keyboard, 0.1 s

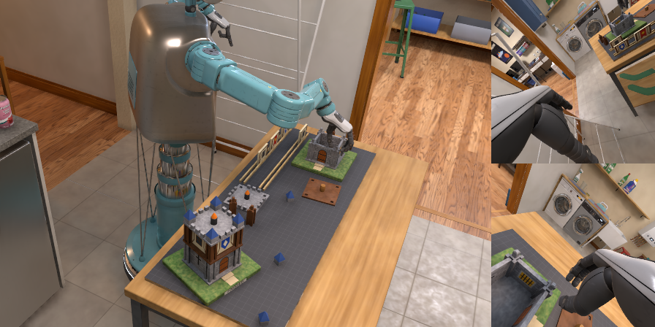R 393 921 1463, 0 100 1, 90 0 -43, 28, tips 15 25 124, 24 68 125, 6 68 125. L -53 825 2112, 0 100 0, -100 0 7, 64, tips 15 8 124, 15 -100 126, 6 -43 74. Base. Camera 1059, 4 57 82, 100 -7 0

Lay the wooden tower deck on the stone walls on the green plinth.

R> a9 f13 s19 q1 L> x1
